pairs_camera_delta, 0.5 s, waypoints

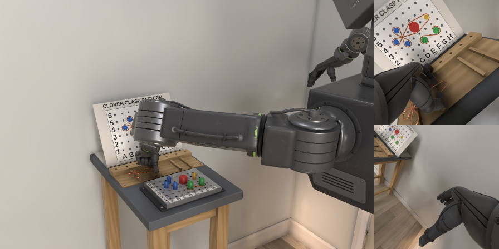R 475 -132 1329, -1 94 35, -67 -26 69, 81, tips 13 -10 103, 18 89 104, 3 90 105, -11 90 102, -24 88 86. L -111 151 1251, 12 91 41, 44 32 -84, 9, tips 15 -23 91, 15 -53 92, 6 -36 58, -9 -35 51, -18 -33 47. Base. Camera 1378, 1 -93 -35

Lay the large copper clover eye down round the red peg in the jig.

R: position x=+0 y=+0 z=+0 rotation rx=+0.1 ry=+0.0 rz=+0.0 | L: position x=+1 y=-12 z=-5 rotation rx=+0.1 ry=+0.0 rz=+0.0 grip=-9 thumb thumb_x=+0 thumb_y=-3 thumb_z=-2 index index_x=+1 index_y=+6 index_z=-2 middle middle_x=+0 middle_y=-1 middle_z=-2 ring ring_x=+0 ring_y=+0 ring_z=-1 little little_x=+0 little_y=-1 little_z=-1 | base forward=+0 left=+0 turn_left=+0.0
